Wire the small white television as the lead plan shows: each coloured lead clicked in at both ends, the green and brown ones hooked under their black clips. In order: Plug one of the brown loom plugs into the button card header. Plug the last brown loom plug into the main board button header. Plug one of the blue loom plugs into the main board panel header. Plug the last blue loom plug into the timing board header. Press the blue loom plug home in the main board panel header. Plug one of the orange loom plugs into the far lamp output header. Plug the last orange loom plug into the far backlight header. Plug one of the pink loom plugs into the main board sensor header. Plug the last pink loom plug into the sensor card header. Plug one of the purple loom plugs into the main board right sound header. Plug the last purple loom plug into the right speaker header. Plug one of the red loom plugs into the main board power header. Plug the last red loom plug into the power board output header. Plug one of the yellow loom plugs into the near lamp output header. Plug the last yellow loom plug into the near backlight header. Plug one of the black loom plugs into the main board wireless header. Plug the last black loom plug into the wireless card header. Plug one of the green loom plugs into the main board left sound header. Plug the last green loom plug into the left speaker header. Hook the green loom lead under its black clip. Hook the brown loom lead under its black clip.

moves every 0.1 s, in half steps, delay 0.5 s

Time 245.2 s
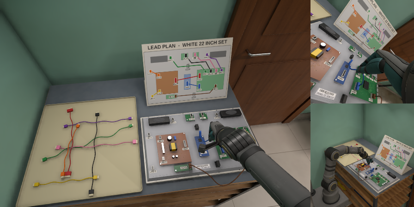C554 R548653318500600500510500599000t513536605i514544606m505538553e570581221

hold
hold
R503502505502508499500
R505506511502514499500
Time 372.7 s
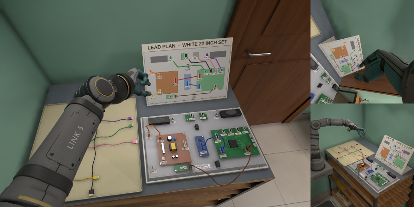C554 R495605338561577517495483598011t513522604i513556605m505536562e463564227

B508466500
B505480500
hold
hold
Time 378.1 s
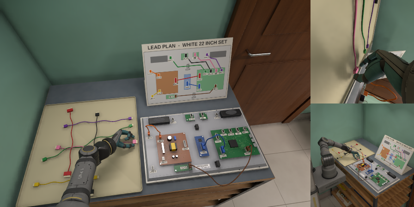C554 R472686331576564507492499600015t513519604i513559605m505536563e461612238

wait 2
Rt500504501i500495500
hold
Rt500504500i500495500
Rt500505500i500495500
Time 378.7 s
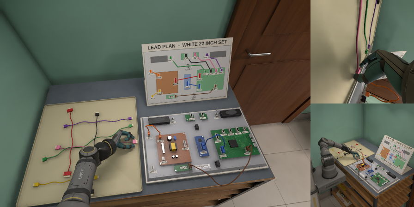C554 R472687331576564507492499600015t513519604i513559605m505536563e461613238

Rt500506500i500495500
Ri500495500
Rt501502499i501497499
Rt501506497i501493497m500500498
Rt502510496i502489496m500500497
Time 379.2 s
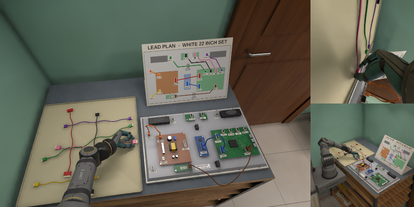C554 R472687331576564507492499600010t512523605i513555605m505536562e461613238

Rt501511497
Rm500500497
Rm500500497
hold
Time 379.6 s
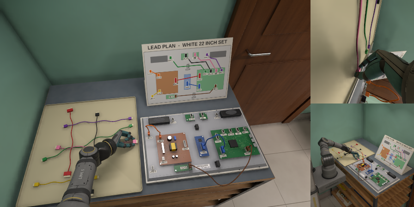C554 R472687331576564507492499600007t512525605i513552605m505536562e461613238

Rm500500497
hold
hold
R501490502m500500498
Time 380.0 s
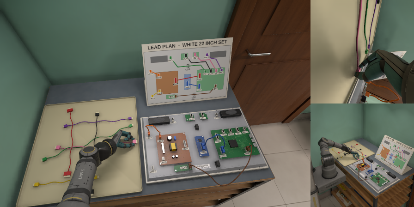C554 R472687331576564507492499600006t513525604i514551605m505536558e461613238

R501480502
R501464502
R503456501m500501498
R503464501
hold
R503492501499500498500
hold
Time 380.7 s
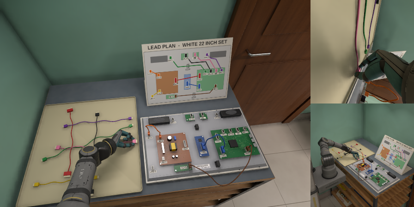C554 R472686331576564507492499600006t513526604i514551605m505537554e461611238

hold
hold
hold
hold
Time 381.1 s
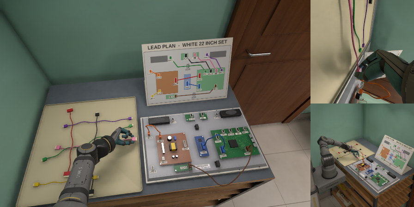C554 R472681331576564507492499600006t513526604i514551605m505537553e461608237

hold
R498490501499500503500t501512496i501489496
R496478500500500504500t502512496
R491462501500500507500i502488496
R487448501499500510500
R479432501498498513500
R473418502499498514500
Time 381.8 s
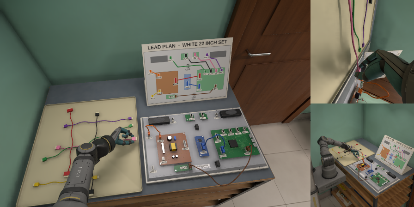C554 R472680331577564507492499600006t513526604i513551605m505537553e461608237

R463404501499500517500
R453394500498500520500
R442382501497500523500
R432374500497500525500e532446502
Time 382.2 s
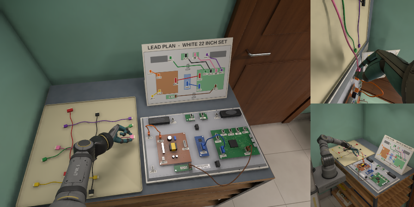C554 R470674331574567507492499600006t513526604i514551605m505537553e462604237

R423372500498500527500e529460508
R413376500498500527500
R403382499498500527500
R398388499498500527500
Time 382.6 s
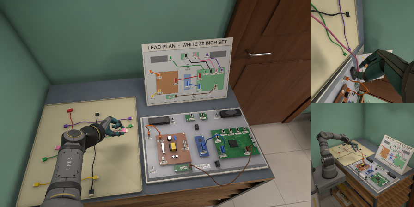C554 R463659331567574507491499600006t513526604i514551605m505537553e466594236

R405392498498498527500
R416394497497498525500
R441402496497498523500
R464410499497500523500
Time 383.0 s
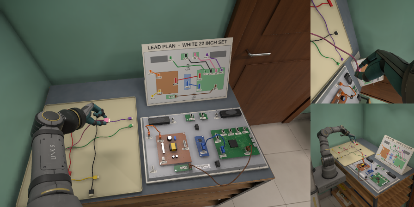C554 R447636331553585506491498600006t513526604i514551605m505537553e472586238

R492420502498500520500
R513426510499500517500
R538430519499500514500
R557436528499498514500
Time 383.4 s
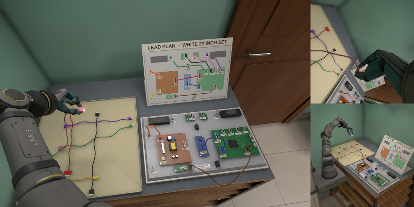C554 R432619331540591506491498600006t513526604i514551605m505537553e473589248

R582442534500498512500
R607450540499500510500
R630464540500500507500
R644478540500500507500
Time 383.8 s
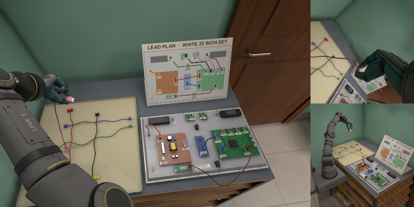C554 R432606332531595505491498600006t513526604i514551605m505537553e477588253

R653490540
R656496540499500506500e565448476
R657500537499500506500e563458485
R659500536
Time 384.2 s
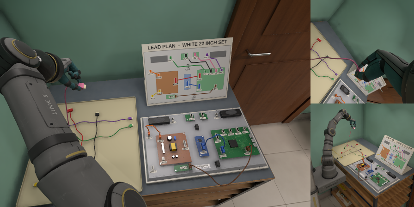C554 R447598338525597505491497600006t513526604i514551605m505537553e485577249

R660500531500500504500
R660498528500500504500
R660498524
R656500521500500504500
